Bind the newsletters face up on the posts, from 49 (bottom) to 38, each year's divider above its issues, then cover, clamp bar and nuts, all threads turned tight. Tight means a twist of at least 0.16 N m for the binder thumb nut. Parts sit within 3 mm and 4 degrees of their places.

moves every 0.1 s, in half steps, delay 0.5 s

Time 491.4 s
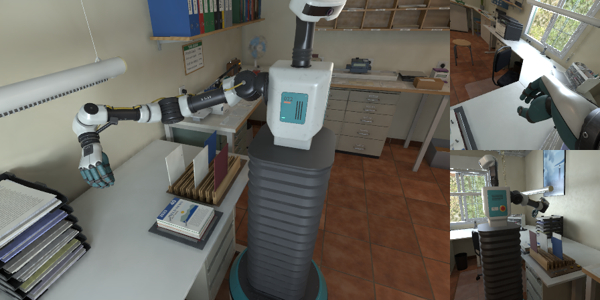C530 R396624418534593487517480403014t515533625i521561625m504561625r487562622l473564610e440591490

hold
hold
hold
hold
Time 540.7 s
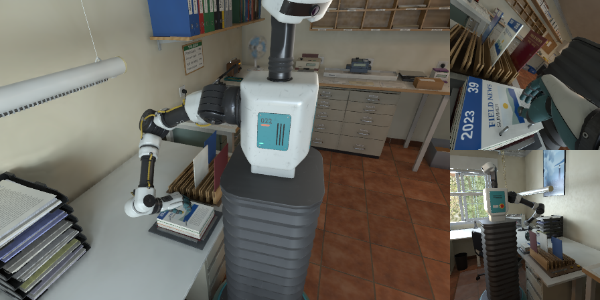C530 R446685447533591525572458555014t515532624i521561625m505561625r487562622l472563609e427595470

R473456391487510505500
R468448379484512505500
R466442376484512505500
R467434378481510504500
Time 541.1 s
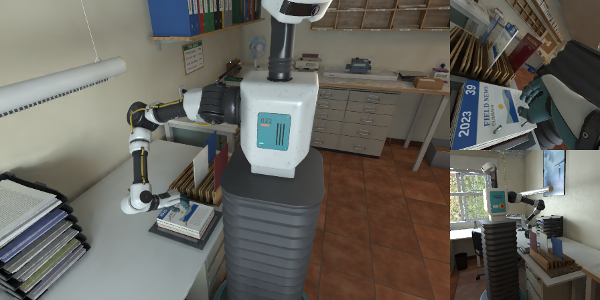C530 R444679443533591524573460556014t515532624i521561625m505561625r487562622l472563609e420585465

R469432381480512505500
R466430383477514504500
R465434381475516505500
R465442381471518506500
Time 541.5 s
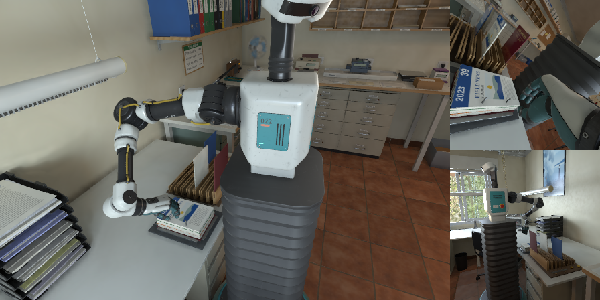C530 R438670422531594514577466554014t515532624i521561625m505561625r487562622l472563609e414578455

R466448379469520507500
R464448380466522506500
R466444379464524505500
R468438382464524502500
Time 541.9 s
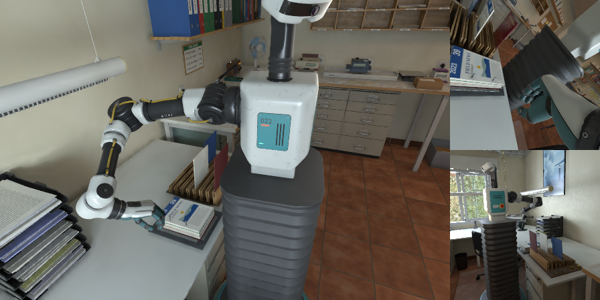C530 R431657398528596499583476551014t515532624i521561625m505561625r487562622l472563609e412576449

R471434385465522500500
R476434396468518498500
R481440413474516499500
R487452438481512500500
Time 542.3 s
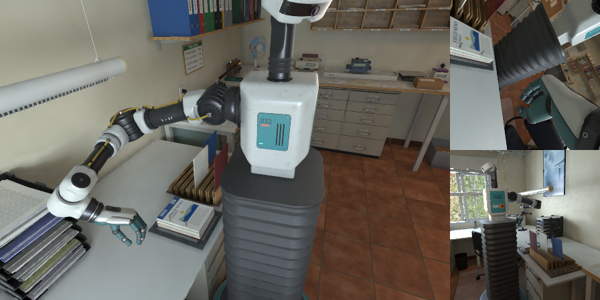C530 R423646374523594475590490543014t515532624i521561625m505561625r487562622l472563609e412584446

R493466460486508499500
R498482480
hold
hold
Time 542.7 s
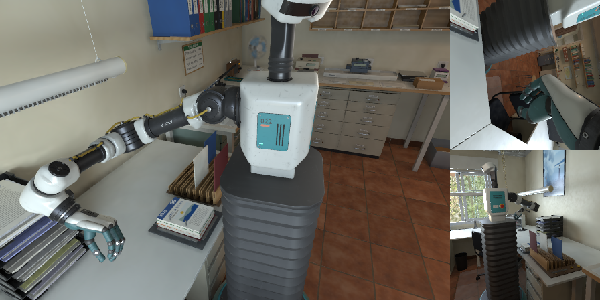C530 R417634351518586453595498532014t515532624i521561625m505561625r487562622l472563609e414591438

hold
R503496501 B497501498
B488503491
B475506482
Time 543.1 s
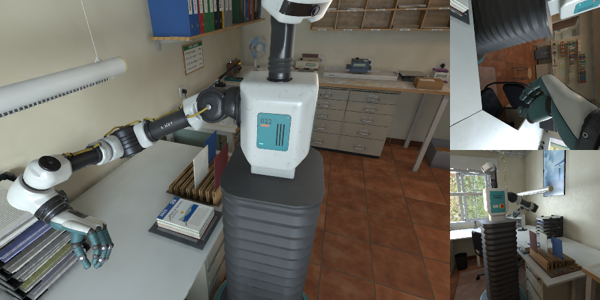C530 R415628344516582445596500527014t515532624i521561625m505561625r487562622l472563609e414594433

B463509472
B452512464
B443514458
B439516455
B437517453
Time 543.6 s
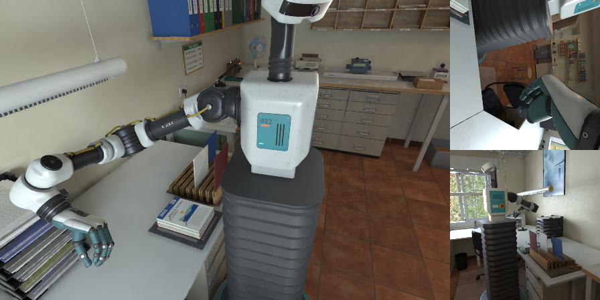C530 R415629347515582445597499526014t515532624i521561625m505561625r487562622l472563609e415594436

B438516454
B443515457
B451513463
B459510469
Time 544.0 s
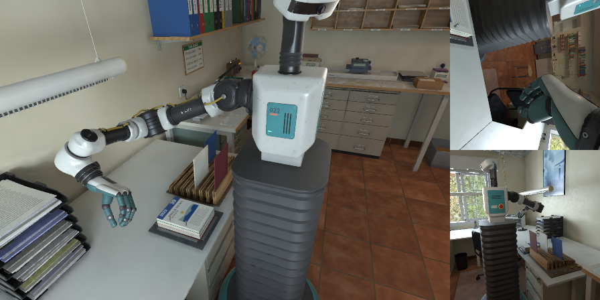C530 R420628381509582443599500515014t515532624i521561625m505561625r487562622l472563609e427592466

B471507478
B484504488
B492501494
B488499491
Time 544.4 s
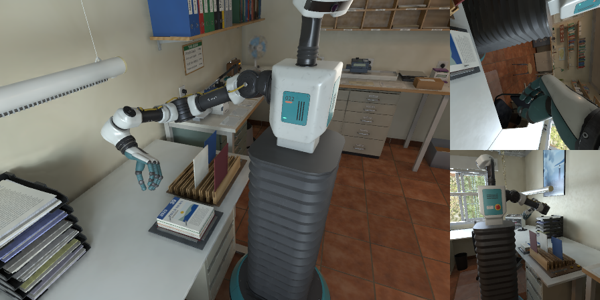C530 R430628418501582442600500502014t515532624i521561625m505561625r487562622l472563609e448594500

B476498483
B462497473
B450497465
B441497458
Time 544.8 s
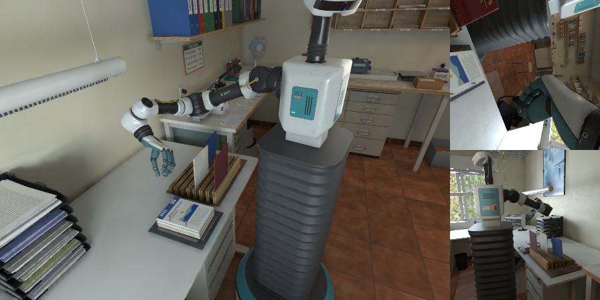C530 R436628433498582442600500496014t515532624i521561625m505561625r487562622l472563609e461595517

B437496455
B435496453
B436497454
B441497458
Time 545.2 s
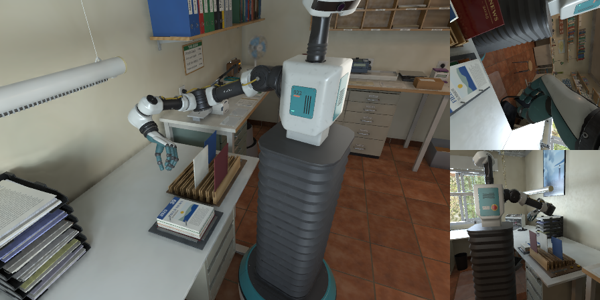C530 R438629449495582443600499491014t515532624i521561625m505561625r487562622l472563609e468593532

B447497461
B458497469
B470498478
B483499488
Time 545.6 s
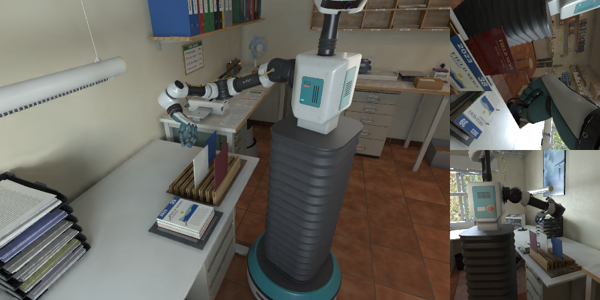C530 R453628492488582444597500478014t515532624i521561625m505561625r487562622l472563609e491593566

hold
hold
hold
hold
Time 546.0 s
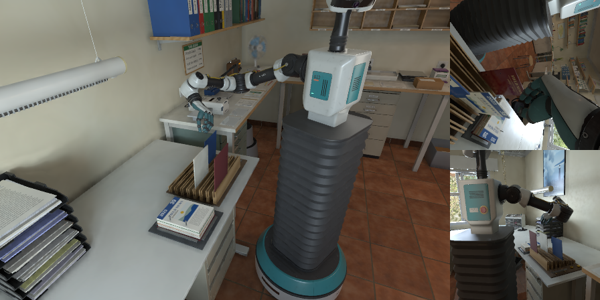C530 R468627522481582445595500468014t515532624i521561625m505561625r487562622l472563609e514594593

hold
hold
hold
hold
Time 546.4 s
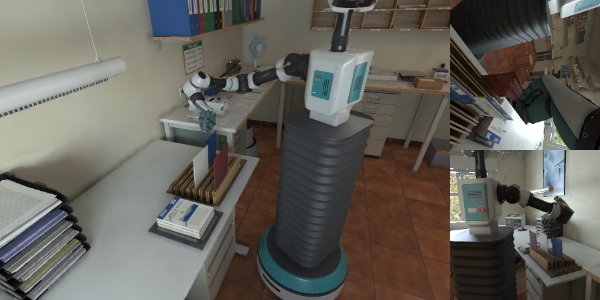C530 R468628523481582446594500466014t515532624i521561625m505561625r487562622l472563609e519595597

hold
hold
hold
R502508499
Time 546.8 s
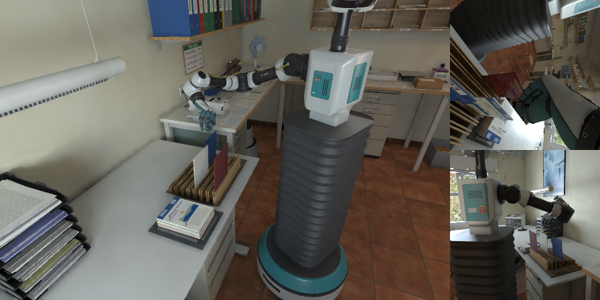C530 R469628524481582446594500466014t515532624i521561625m505561625r487562622l472563609e519594598

R500520500499498498500
R497540499498496497500
R495556499499496494500
R496570498499496494500
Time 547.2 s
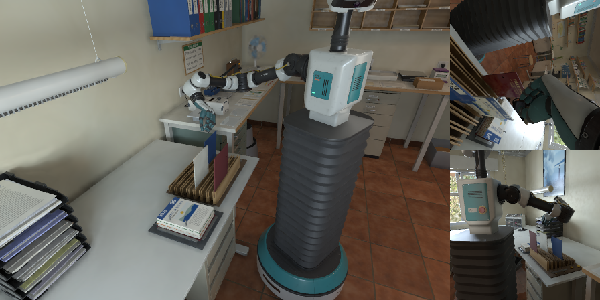C530 R468628524481582446594500466014t515532624i521561625m505561625r487562622l472563609e519594598

R500574496499494494500
R501566497499496494500
R502556499
R500542500
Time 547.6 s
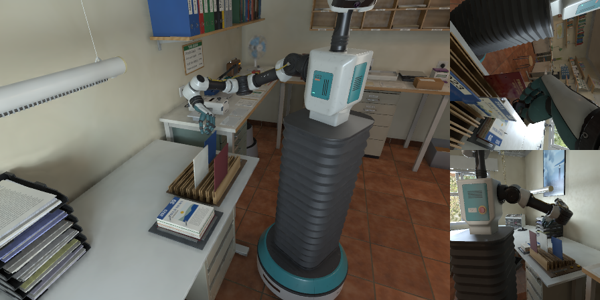C530 R468634524483582445595498468014t515532624i521561625m505561625r487562622l472563609e519597596

R500532500
R498524501
R498518501500498500500
R498510501
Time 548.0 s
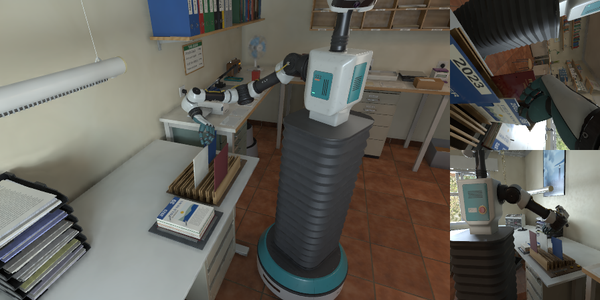C530 R467648524489582443595493471014t515532624i521561625m505561625r487562622l472563609e520607587

R500504500
hold
hold
R503498498
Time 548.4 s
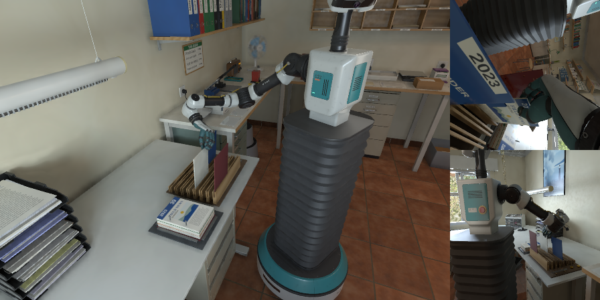C530 R467655524489582443595493471014t515532624i521561625m505561625r487562622l472563609e521611584

hold
hold
Rt500505500i500495500m499496500r500494499l500495500
hold
Rt500505500i500494500m500496500r500494500l500495500
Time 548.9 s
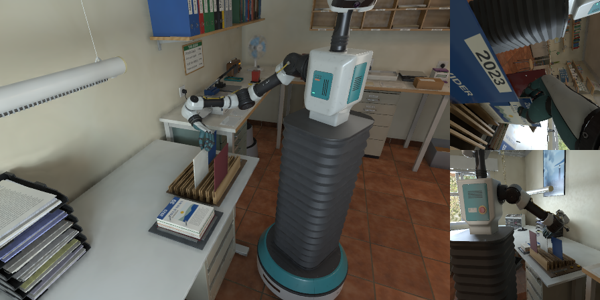C530 R466656524490582443596492472014t515532624i521561625m505561625r487562622l472563609e521612582

Rt500504500i500494500m500496500r500495500l500495500
Rt500504500i500494500m500496501r500495500l500495500
Rt500499500i499496500m500496501
Ri499499499m500495500r500500499l501498500
Rt502516495i499491497m500498498r501498499l501495500
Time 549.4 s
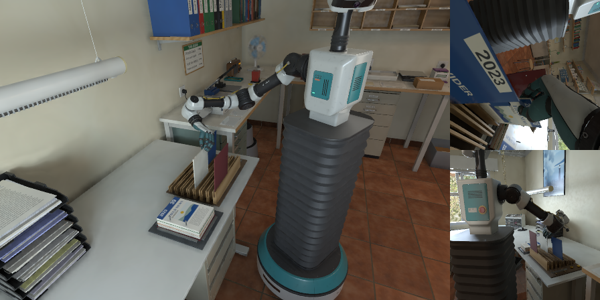C530 R466656524490582443596493472007t515536624i521558626m504559625r487557621l472560609e521612582

Rt503530487i499485493m501495496r501496499
Rt505539480i498482491m501493495r501496499l500497500
R502494499i498481490r500495498
R503488501t504536481i496479490r501494497l500499500
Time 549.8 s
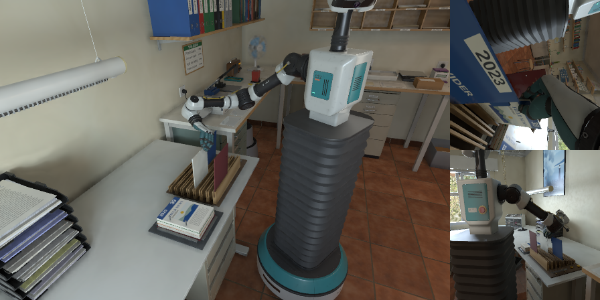C530 R466656524490582443596493472002t515537625i522553626m504554626r487553622l472554609e521612582

R503474501501500502500t504535482m500491496
R504456500501498506500
R503434498502496508500
R503414498503494512500
